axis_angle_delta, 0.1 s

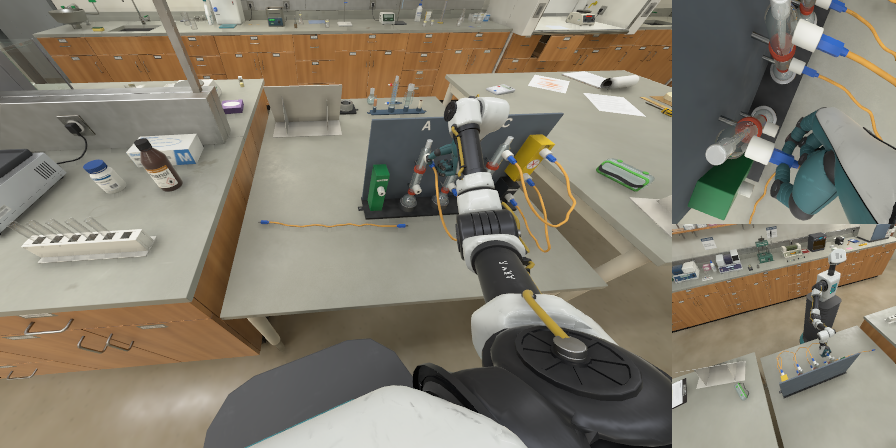R 564 -528 260, 49 56 -67, -20 -67 -71, 2, tips 17 34 106, 19 58 107, 7 45 62, -10 43 56, -22 42 51. Base. Head -19 49. Camera 78 -32 708, 60 -22 -77, -33 -94 0

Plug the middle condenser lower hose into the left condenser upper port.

position: -0.1 0.0 0.0; rotation: -0.14 0.70 0.70 0.1; gripper: 0.0; thumb: 0.0 0.5 -0.2; index: 0.0 -0.5 -0.2; middle: 0.0 0.1 -0.1; ring: 0.0 0.0 0.0; little: 0.0 0.0 -0.1
base: 0.0 0.0 0.0
head: -0.1 0.0
